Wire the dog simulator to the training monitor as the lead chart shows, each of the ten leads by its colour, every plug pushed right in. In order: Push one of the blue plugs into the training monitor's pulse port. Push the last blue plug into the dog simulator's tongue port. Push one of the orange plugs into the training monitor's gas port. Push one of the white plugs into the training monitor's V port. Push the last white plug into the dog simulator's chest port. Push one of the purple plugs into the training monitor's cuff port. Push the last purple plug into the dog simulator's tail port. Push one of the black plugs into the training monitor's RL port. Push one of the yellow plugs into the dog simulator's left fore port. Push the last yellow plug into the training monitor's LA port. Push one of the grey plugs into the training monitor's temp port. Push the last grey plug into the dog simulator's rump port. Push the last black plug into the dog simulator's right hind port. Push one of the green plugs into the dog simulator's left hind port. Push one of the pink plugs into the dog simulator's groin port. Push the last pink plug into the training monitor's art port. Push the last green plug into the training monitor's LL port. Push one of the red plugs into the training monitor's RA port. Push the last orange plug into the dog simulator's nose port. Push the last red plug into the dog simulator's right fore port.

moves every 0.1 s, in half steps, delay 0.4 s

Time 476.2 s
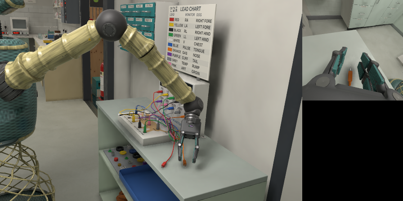C516 R542624495483563424402499521045e467505522

R500498508482504504500e512528528
R500498504488502502500e508518520
R500498502
hold
hold
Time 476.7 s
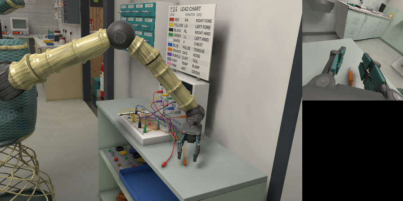C516 R543623498476541412403499526050e472514537

hold
hold
R498500504500504500481
R498500508500508498500
R498502510500510498500
R498502510500512500500
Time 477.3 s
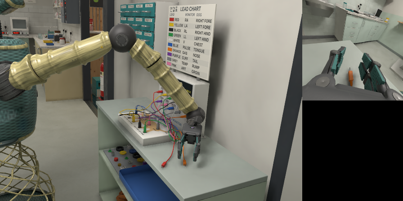C516 R543623498476538411404500526050e472515538

R498502510502512500500
R498502510502512500500
R498500510500512500500
R498502512502512500500
R498504512502512498500
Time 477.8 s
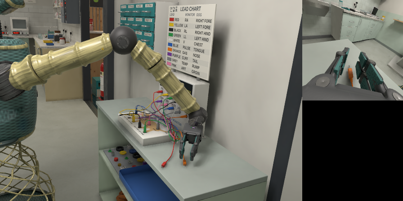C516 R542623500469538413406500533031e473518539

R498502510500512498500
R498500512500512500500
R498502512502510500500
R498504508502508500500
R498508502
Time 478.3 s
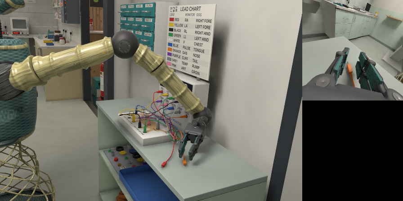C516 R542624503460540418410500544031e475522539

R500508500
R500508502
R498508502
R498510500
R498510500
